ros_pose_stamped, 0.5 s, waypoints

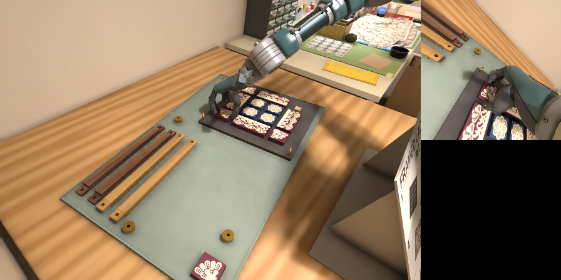R 577 -262 40, -4 3 -100, 97 -22 -4, 43, tips 15 18 124, 24 76 125, 6 76 125, -10 42 56, -22 41 51. Base. Camera 407 396 522, 23 -71 -66, -94 -34 3
pose: {position: {x: 0.5766, y: -0.2617, z: 0.0402}, orientation: {x: -0.782, y: -0.622, z: 0.005, w: 0.022}}
gripper: {position: 0.0435}
thumb: {thumb_x: 0.0149, thumb_y: 0.0177, thumb_z: 0.1243}
index: {index_x: 0.0238, index_y: 0.0759, index_z: 0.1254}
middle: {middle_x: 0.0063, middle_y: 0.0764, middle_z: 0.1251}
ring: {ring_x: -0.0103, ring_y: 0.0419, ring_z: 0.0562}
little: {little_x: -0.0218, little_y: 0.0410, little_z: 0.0509}
base: {forward: 0.0000, left: 0.0000, turn_left: 0.000}

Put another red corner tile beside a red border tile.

pose: {position: {x: 0.5766, y: -0.2618, z: 0.0360}, orientation: {x: -0.782, y: -0.622, z: 0.005, w: 0.024}}
gripper: {position: 0.0284}
thumb: {thumb_x: 0.0152, thumb_y: 0.0296, thumb_z: 0.1226}
index: {index_x: 0.0236, index_y: 0.0688, index_z: 0.1247}
middle: {middle_x: 0.0061, middle_y: 0.0700, middle_z: 0.1235}
ring: {ring_x: -0.0106, ring_y: 0.0421, ring_z: 0.0560}
little: {little_x: -0.0212, little_y: 0.0406, little_z: 0.0511}
